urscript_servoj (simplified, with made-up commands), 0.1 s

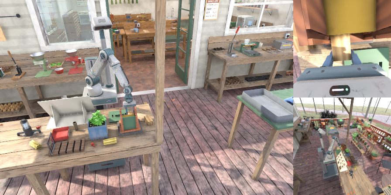R joints -46 35 -2 115 -27 22 70, 446 318 74, 26 -1 -96, -1 -100 0, 50. Torso joints 592. Base. Camera 1790 224 1034, -85 16 -51, 20 98 -3
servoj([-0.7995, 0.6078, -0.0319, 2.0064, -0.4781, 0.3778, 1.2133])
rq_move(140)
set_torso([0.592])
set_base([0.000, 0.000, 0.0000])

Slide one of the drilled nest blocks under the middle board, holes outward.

servoj([-0.7598, 0.6319, -0.0179, 1.9615, -0.4715, 0.3907, 1.1757])
rq_move(164)
set_base([0.000, 0.000, 0.0001])
